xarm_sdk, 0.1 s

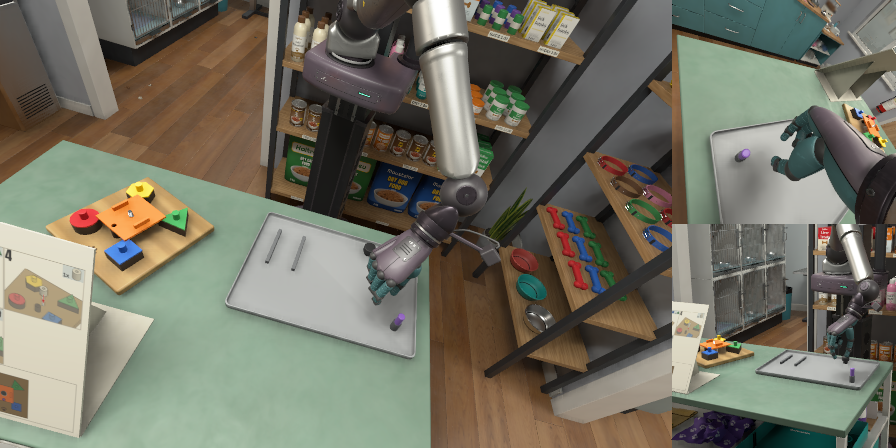R 602 326 92, 2 4 -100, 84 -54 0, 16, tips 15 25 124, 15 69 125, 6 43 75, -10 40 66, -21 39 59. Base. Camera 997 253 633, -69 -11 -72, -36 91 21
arm.set_servo_cartesian([601.9, 326.0, 92.3, -179.9, -2.6, 57.4])
arm.set_gripper_position(143)
arm.move_thumb(15.2, 24.9, 124.2)
arm.move_index(15.0, 68.8, 125.3)
arm.move_middle(6.5, 43.3, 74.6)
arm.move_ring(-9.7, 39.9, 66.4)
arm.move_little(-20.8, 39.2, 59.5)
base.move(0.0, 0.0, 0.0)

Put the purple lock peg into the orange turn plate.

arm.set_servo_cartesian([598.4, 358.2, 81.2, -179.8, -0.4, 62.4])
arm.set_gripper_position(139)
arm.move_thumb(15.0, 25.4, 123.5)
arm.move_index(14.8, 69.2, 125.3)
arm.move_middle(6.4, 43.3, 74.6)
arm.move_ring(-9.8, 39.9, 66.5)
arm.move_little(-20.6, 39.2, 59.5)
base.move(0.0, 0.1, 0.0)
